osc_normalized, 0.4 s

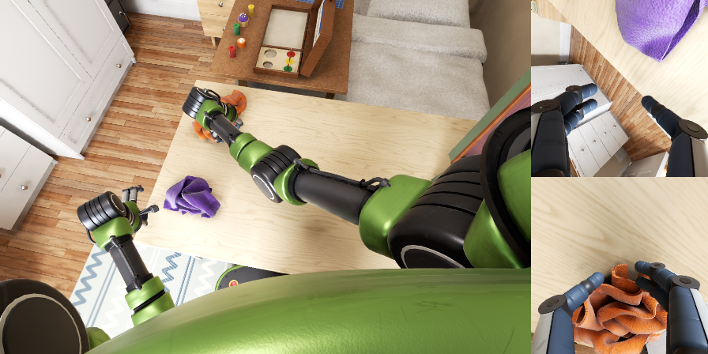R 643 -15 41, 7 4 -100, -22 97 3, 41, tips 0 -30 145, 12 28 147, -12 29 146. L 447 309 62, 67 0 -74, -74 0 -67, 59, tips 0 38 145, 12 -37 146, -12 -37 146. Base. Head -15 66. Camera 91 -14 850, 39 -11 -91, -26 -97 0

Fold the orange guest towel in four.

[0.021, 0.008, -0.115, -0.009, 0.036, 0.089, 0.35, 0.000, 0.000, 0.000, 0.000, 0.000, 0.000, 0.000, 0.000, 0.000, 0.000, 0.000, 0.000, 0.000, 0.000, 0.000, 0.06, 0.000, 0.000, 0.000, 0.000, 0.000, 0.000, 0.000, 0.000, 0.000, 0.000, 0.000, 0.000, 0.000, 0.000]
